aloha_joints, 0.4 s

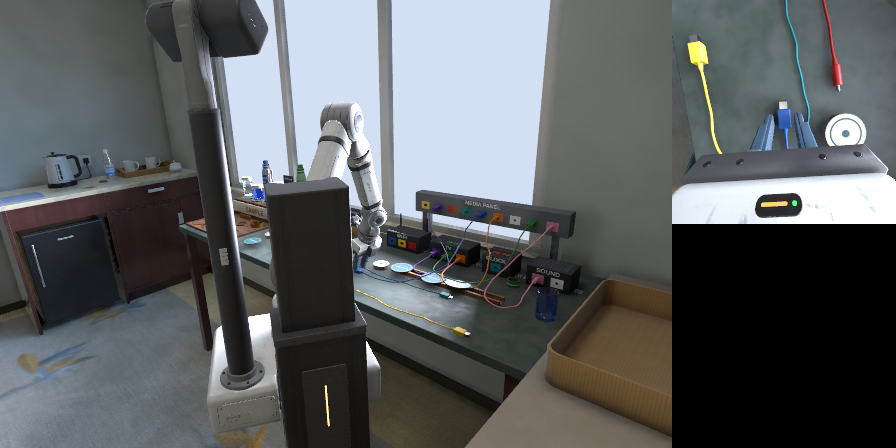R joints 39 35 117 49 27 -110, 497 -256 28, 33 17 -93, 46 -89 0, 29. Torso joints 430. Base. Camera -815 88 615, 93 -19 -30, -22 -97 -6
[0.681, 0.611, 2.045, 0.848, 0.472, -1.925, 0.26, 0.430, 0.000, 0.000, 0.000]

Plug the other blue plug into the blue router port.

[0.680, 0.637, 2.044, 0.885, 0.455, -1.961, 0.26, 0.430, 0.000, 0.000, 0.000]
